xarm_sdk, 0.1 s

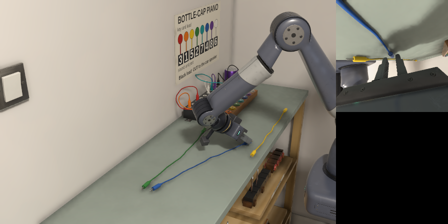R 397 46 846, -37 -67 -64, 87 -49 0, 21. Base. Camera 30 1211 1467, 46 -80 -40, -87 -49 -2
arm.set_servo_cartesian([397.0, 46.3, 846.0, 179.6, 50.3, 60.5])
arm.set_gripper_position(162)
base.move(0.0, 0.0, 0.0)

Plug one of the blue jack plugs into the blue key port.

arm.set_servo_cartesian([394.1, 41.4, 836.3, 179.6, 50.2, 60.5])
base.move(0.2, -0.2, 0.0)
